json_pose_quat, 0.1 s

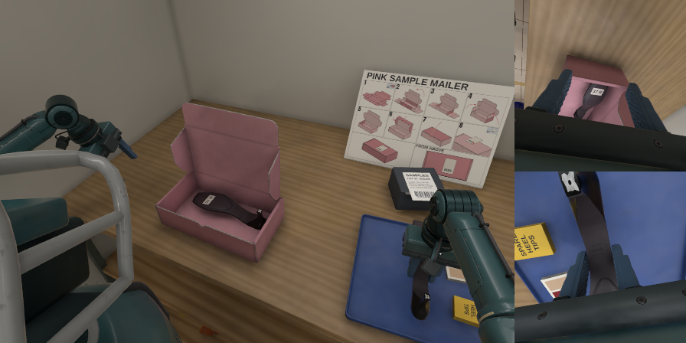R 499 -410 69, 0 0 -100, -10 99 0, 30. L 425 348 185, 31 -18 -93, 94 20 27, 70. Base. Camera 22 -297 695, 66 38 -64, 45 -89 -6
{"right": {"position": [0.499, -0.410, 0.069], "rotation": [0.002, 0.052, -0.999, 0.001], "gripper": 0.030}, "left": {"position": [0.425, 0.348, 0.185], "rotation": [0.178, 0.630, 0.755, 0.030], "gripper": 0.070}, "base": [0.000, 0.000, 0.000]}

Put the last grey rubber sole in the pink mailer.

{"right": {"position": [0.496, -0.402, 0.111], "rotation": [0.001, 0.086, -0.996, 0.007], "gripper": 0.021}, "left": {"position": [0.425, 0.349, 0.185]}}
